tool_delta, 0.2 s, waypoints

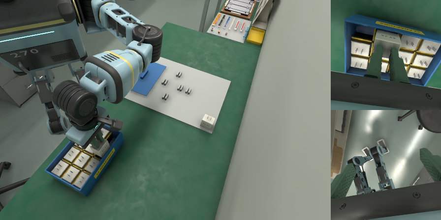R -676 425 374, 0 100 0, -98 0 -18, 110. L -181 558 275, 0 100 1, -43 1 -90, 13. Base. Camera 682, 4 81 59, 100 -5 0

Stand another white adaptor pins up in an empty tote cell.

R500500500 L500500525500500500487 B500500500
